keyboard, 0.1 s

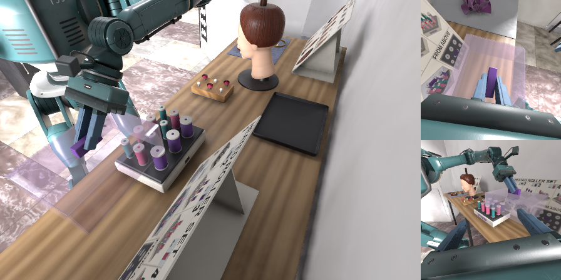R -501 334 312, 92 9 38, 39 -21 -90, 110. L -248 318 296, -31 74 -60, -89 0 46, 18. Base. Camera 550, 0 73 69, 100 0 0

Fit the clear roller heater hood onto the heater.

L> d6 w22 x10
